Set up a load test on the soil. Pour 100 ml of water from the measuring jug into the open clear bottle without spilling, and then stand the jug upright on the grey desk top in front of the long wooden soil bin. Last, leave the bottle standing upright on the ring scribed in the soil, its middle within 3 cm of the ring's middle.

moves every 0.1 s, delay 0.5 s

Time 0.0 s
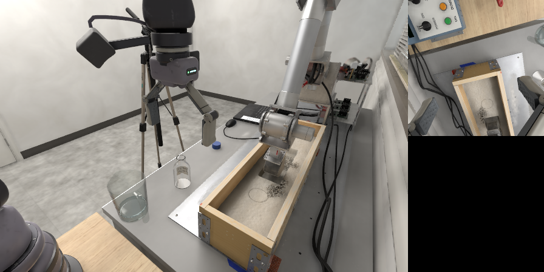C529 R493536315500600499420500560092

hold
R498502503500501500500
R495505507499502501500
R490510514498505503500
R484515522498508505500
R479520529497510506500
R476524534496512506500
R475525536496513507500
R474525536496513507500
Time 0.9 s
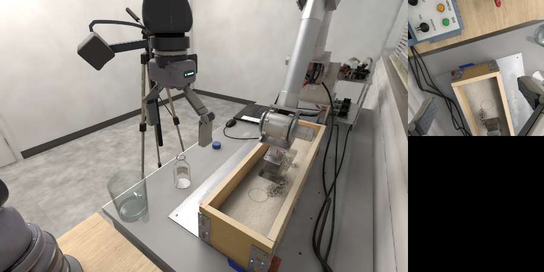C529 R490539319497600498424499565092

R474525536496513507500
R475525536497513508500
R475525536497514508500
R474525536496514507500
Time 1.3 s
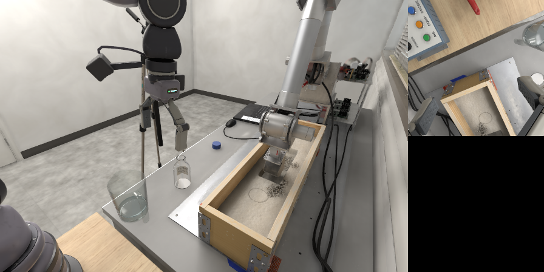C529 R481547332488599494435497576092

R474525536496513507500
R475526536496513507500
R474526536496513508500
R474525536497513507500
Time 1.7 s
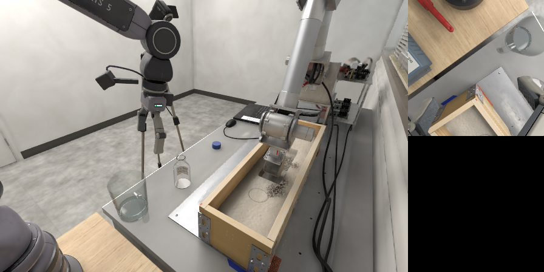C529 R470558348476597492451495587092

R476523534497512507500
R479521531497511506500
R484516524498509505500
R489511516499506503500
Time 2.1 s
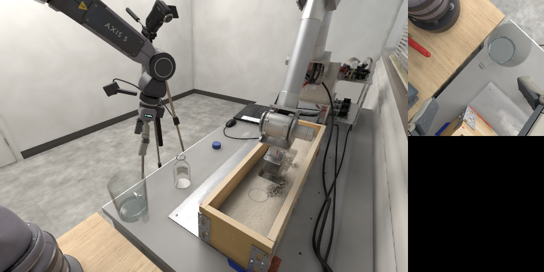C529 R459570364464593491470497595092

R494506509
R498502503500501501500
hold
R500500500500500500500
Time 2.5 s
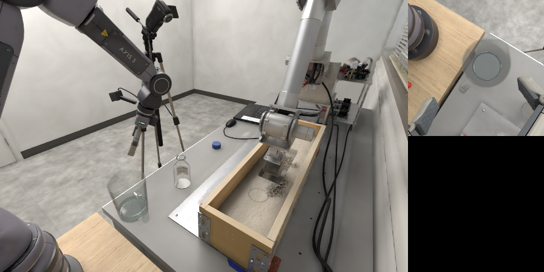C529 R450578377455589493486500599092

hold
R500502499500502499500
R501504497500505499500
R502508494499509497500
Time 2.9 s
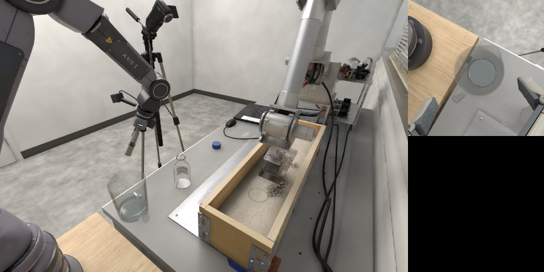C529 R448580379453588494488500599092

R503513491498514496500
R503518488498519494500
R504520486498522493500
R504521486498524493500
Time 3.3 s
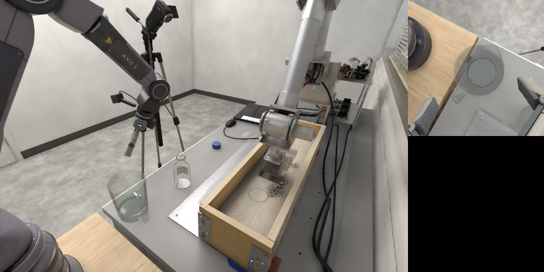C529 R449581379454589497493500600092

R504521486497524493500
R504522485497524493500
R505522485498524492500
R504520486498522493500
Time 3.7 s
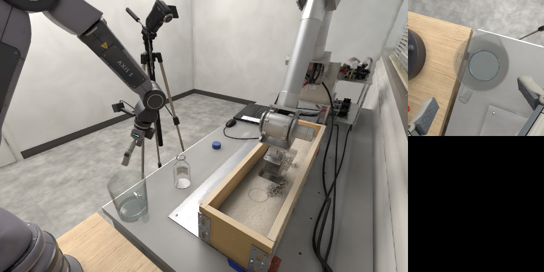C529 R450588374461592504518503598092

R503518488498520494500
R503514491498516495500
R502510493498510497500
R501506496499506498500
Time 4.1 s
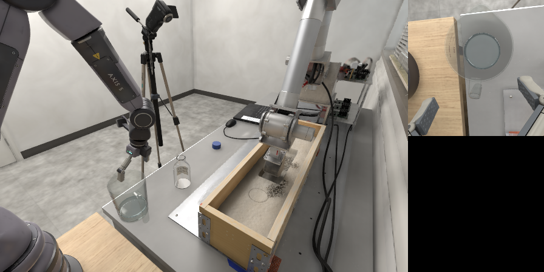C529 R452599367476596513556502583092

hold
hold
R500500501500499500460
R499504502500499500460
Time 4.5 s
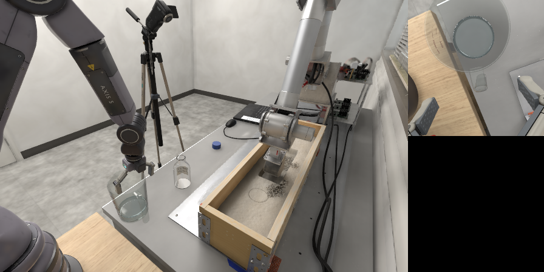C529 R453604364485598515571501570092

R498510502500500500460
R497518504500500500460
R496524505500500500465
R496525504
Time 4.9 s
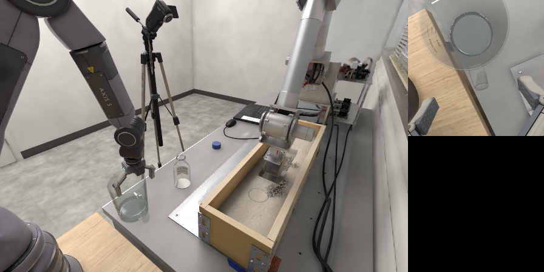C529 R453605363486598515572500569091

R496522503
R498516502
R499511501
R499506501
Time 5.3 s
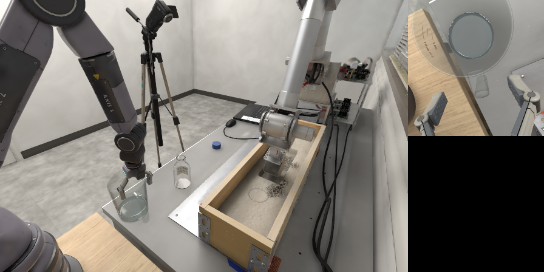C529 R451612365486598515572500569065

hold
hold
R500500500500500500460
R500500500500500500460
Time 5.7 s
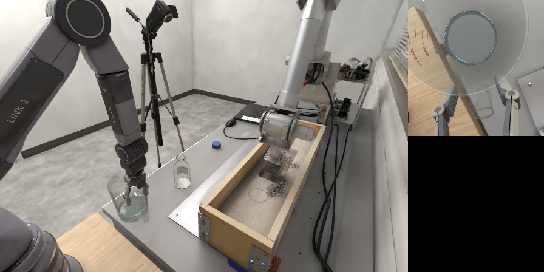C529 R450619366486598515572500569048

R500500500500500500460
R500500500500500500460
R500500500
hold
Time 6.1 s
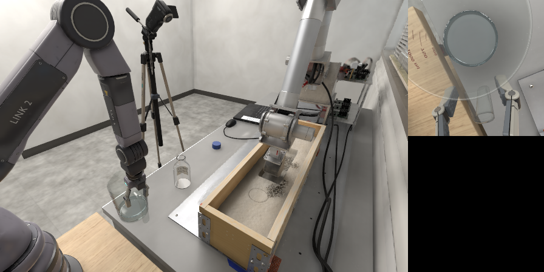C529 R450620366486598515572500569046

hold
hold
hold
hold
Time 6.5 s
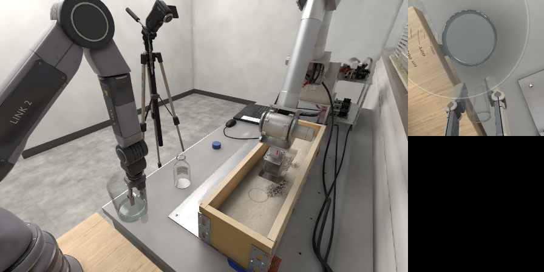C529 R450620366486598515572500569020

R500495500
R500489501
R500480501501499501500
R501471501501498501500
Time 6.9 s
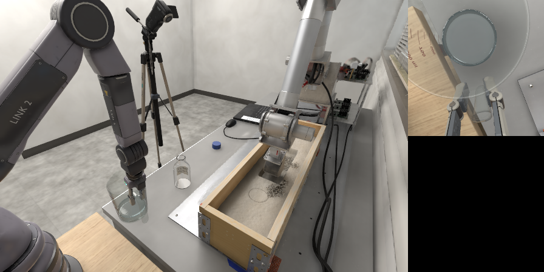C529 R450620366486598515572500569020

R501462501
R501456502501498500500
R502452503501497500500
R505451504500496499500
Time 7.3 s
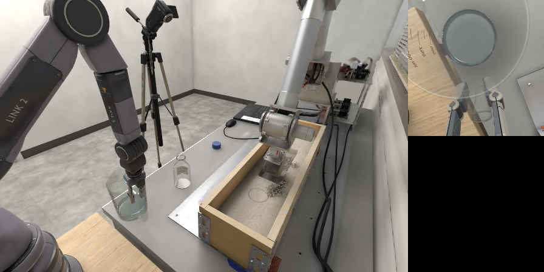C529 R450614366485598515571500570020

R510452508499495498500
R515456513498493496500
R522465518497490494500
R527474522497488493500
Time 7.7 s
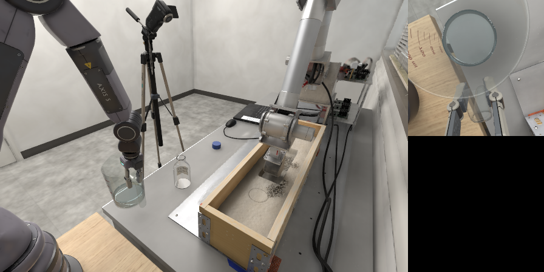C529 R451597367485598514569500572020

R528480524497488492500
R528483525497488492500
R529483525497488492500
R529484524497488492500
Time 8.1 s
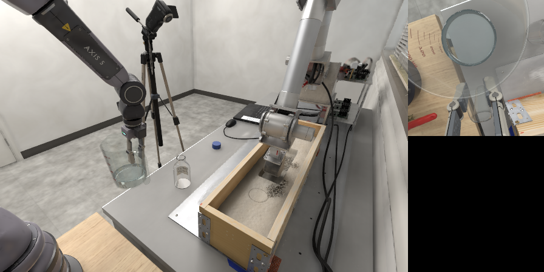C529 R459578373491599508558499581020

R529486524497488492500
R528489524497488491500
R527493523497489490500
R527496523497489490500
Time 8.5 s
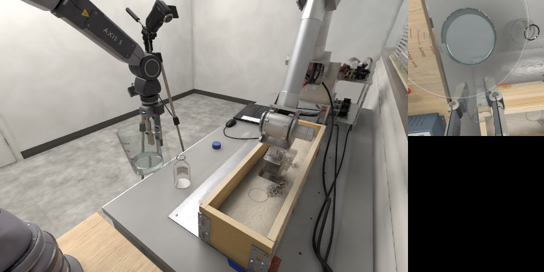C529 R472570383503600501543498590020

R526500522497490490500
R525505522498491489500
R524509521499491488500
R523512520499491487500
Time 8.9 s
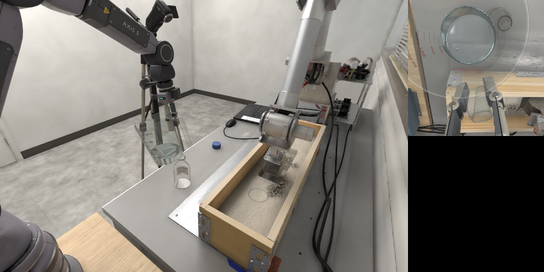C529 R483567392516599498528498596020

R522515519499492487500
R521518519499493487500
R520518518499493488500
R519518517499494489500
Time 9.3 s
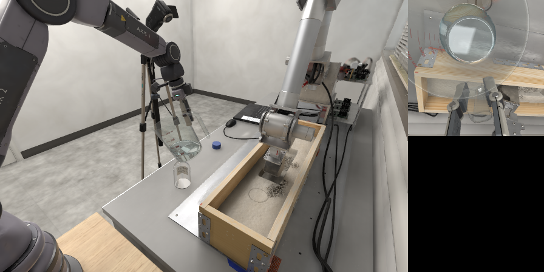C529 R495569402536593498512498599020

R516515514500495490500
R513512511500496491500
R509508508500497494500
R505505505500498497500
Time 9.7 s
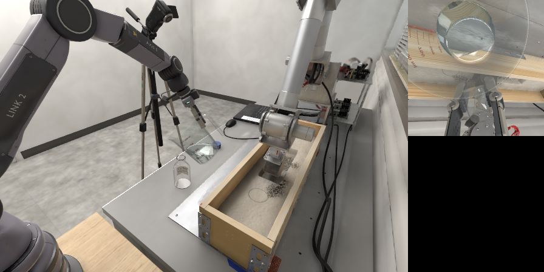C529 R505577410553585500500499600020

R502502502
hold
R500499500
R500499500500500499500
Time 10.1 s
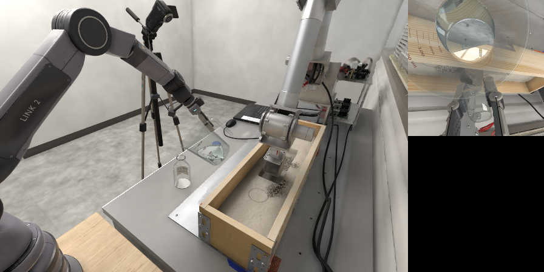C529 R510582415562578503495500600020

hold
hold
R498499500
R498499500500500498500
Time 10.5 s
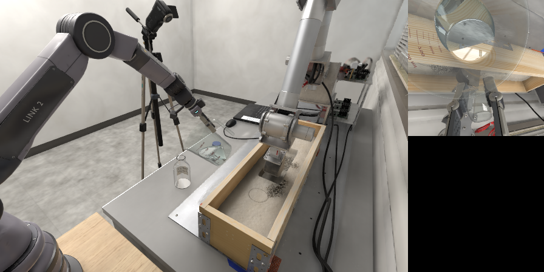C529 R510583415563578504494500600020

R497500500500500496500
R495500500500500495500
R494500499500500494500
R494500499500500494500
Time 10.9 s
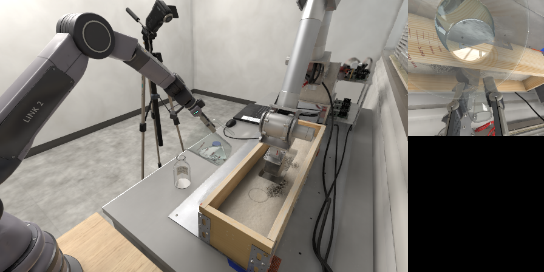C529 R510583415563577504494500600020

R493501500501500494500
R493501500501500493500
R494501499500500493500
R494500499500500494500
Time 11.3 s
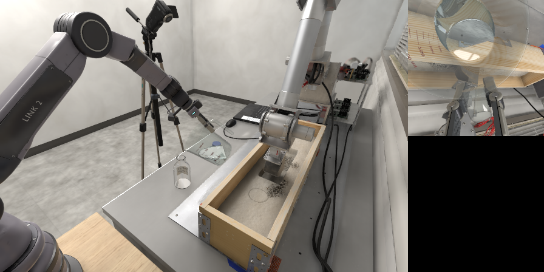C529 R508583415570572504494500600020

R494500500501500494500
R494500500501500494500
R496500500500500496500
R497500500500500497500
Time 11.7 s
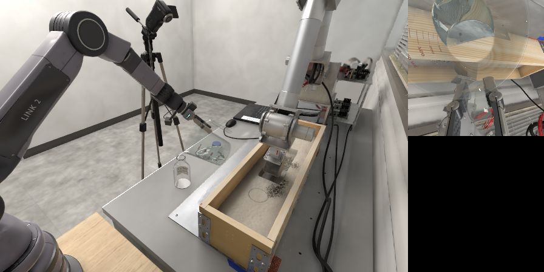C529 R506584415576565504494500600020

R497499500500500497500
R497498500500500497500
R497497500500500497500
R497497499501500496500
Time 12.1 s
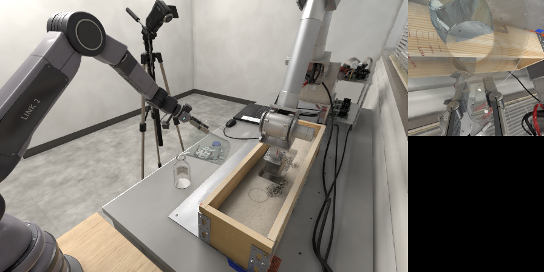C529 R503584415580559505494500600020

R497497499
R497497500500500498500
hold
R499499500500500498500
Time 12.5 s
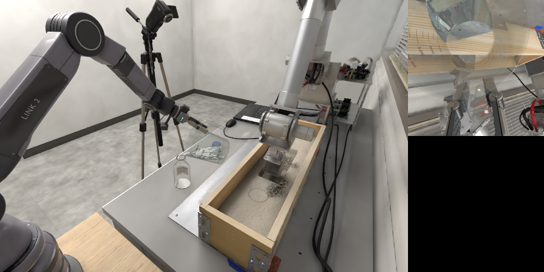C529 R502584415583555505494500600020

hold
hold
R499499500500500499500
hold
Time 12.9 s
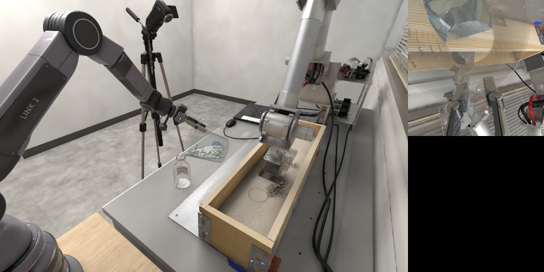C529 R501583415585553506494500600020

R499499500500500499500
hold
R499499500500500499500
R499498500
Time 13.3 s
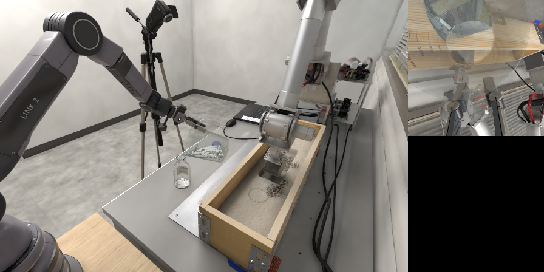C529 R501583415585552506494500600020

R499498500500500499500
R499499500
R499499500500500499500
R499499500500500498500
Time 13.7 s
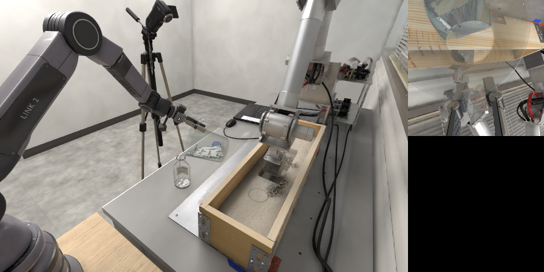C529 R501583415586551505494500600020

hold
R499499500
hold
R499499500500500499500
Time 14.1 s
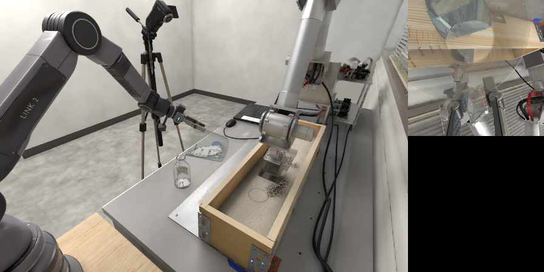C529 R500582415586551505494500600020

hold
R499499500500500499500
hold
R499498500500500498500
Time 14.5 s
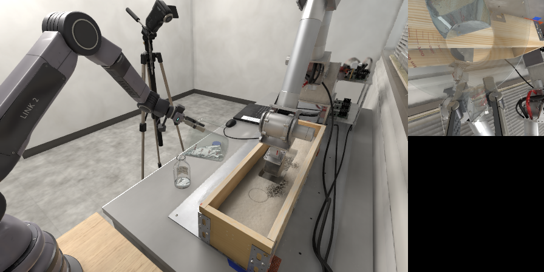C529 R500582415587550505494500600020

hold
R499499500
hold
R498499500500500499500
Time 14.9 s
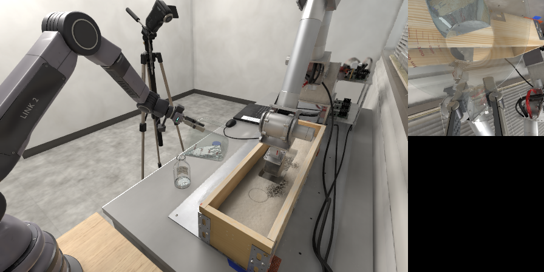C529 R500582415587549505494500600020

hold
R499499500500500499500
hold
R499499500500500498500
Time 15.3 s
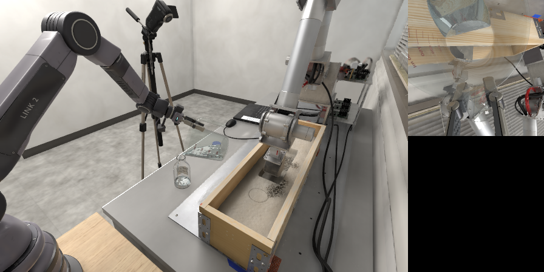C529 R499582415588548505494500600020

hold
R499499500
hold
hold
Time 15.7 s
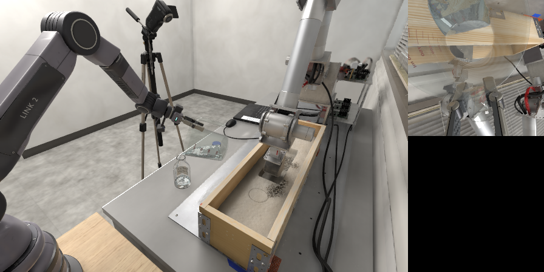C529 R499582415588547505494500600020

hold
hold
hold
hold
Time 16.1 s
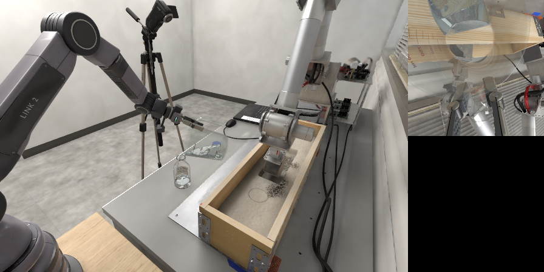C529 R499582415589546505494500600020

hold
hold
hold
hold
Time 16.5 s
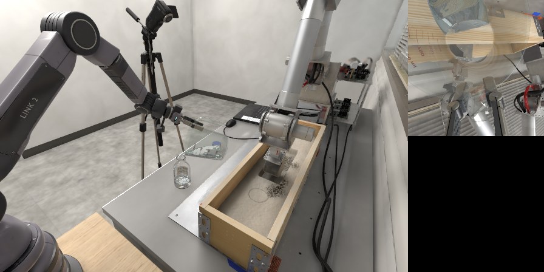C529 R499582415589546505494500600020

R499500500501500499500
R499499500
R499499499500500499500
hold
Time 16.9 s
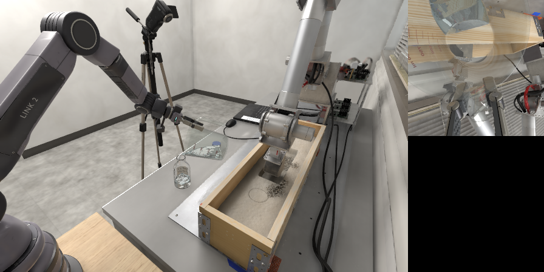C529 R499581415589546505494500600020

R499499500500500499500
hold
R499499500500500499500
R499499500
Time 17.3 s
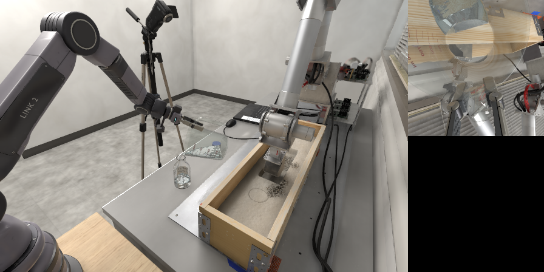C529 R498581415589545506494500600020

R499499500500500498500
hold
R499499500
R499499500
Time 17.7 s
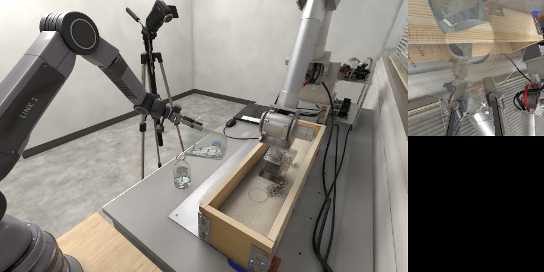C529 R498581415589544506494500600020

R499499500500500499500
hold
R502501500500500501500
R505502500500500504500
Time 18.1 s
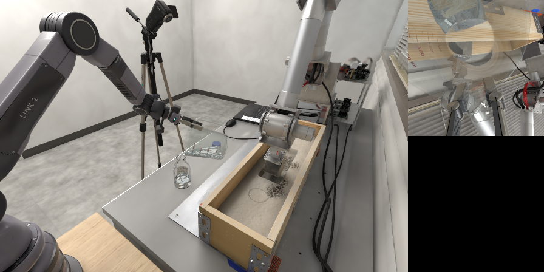C529 R498581415590543506494500600020

R508503501500500506500
R508502501499500507500
R508502501499500507500
R508500501500500506500
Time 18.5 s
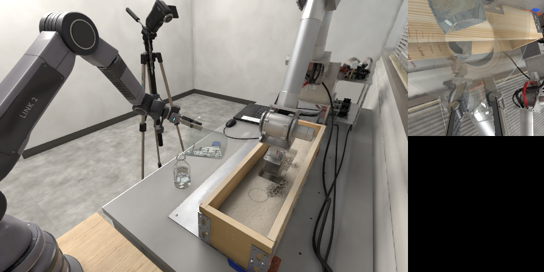C529 R498581415589544506494500600020

R505500500500500504500
hold
hold
hold
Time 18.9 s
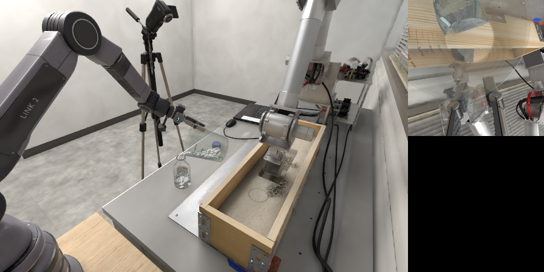C529 R501583415585553505494500600020

hold
hold
hold
hold
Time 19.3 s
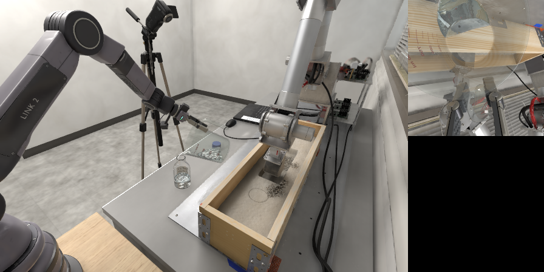C529 R503583415583556505494500600020

hold
hold
hold
hold
